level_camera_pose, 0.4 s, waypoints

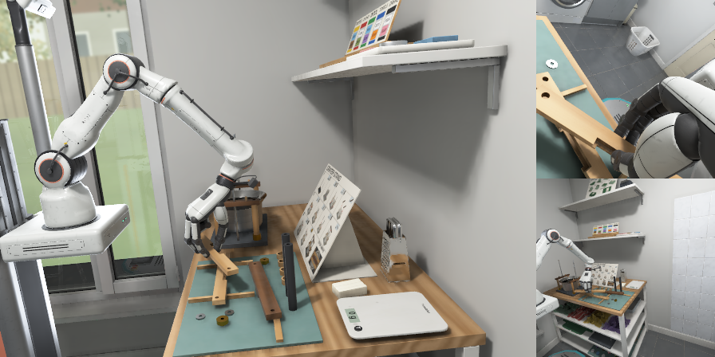R -209 454 1143, 0 100 6, -88 3 -48, 16, tips 21 48 175, 33 86 178, 8 86 177, -14 60 80, -31 59 72. Base. Camera 554, -2 21 98, 100 8 0
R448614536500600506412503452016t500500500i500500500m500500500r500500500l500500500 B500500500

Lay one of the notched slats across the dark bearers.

R459606550498599512441509420002t503529489i498483494m499484493l501499500
